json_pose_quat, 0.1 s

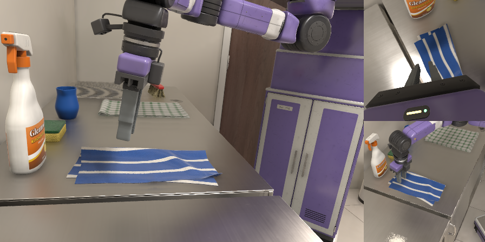R 969 -148 1010, 5 -15 -99, -84 -54 4, 27. Camera 1330 208 1182, -81 -52 -28, -56 83 8
{"arm": {"position": [0.969, -0.148, 1.010], "rotation": [0.053, 0.875, -0.478, 0.057], "gripper": 0.027}}

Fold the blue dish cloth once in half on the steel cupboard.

{"arm": {"position": [0.999, -0.175, 0.994], "rotation": [0.074, 0.859, -0.500, 0.084]}}
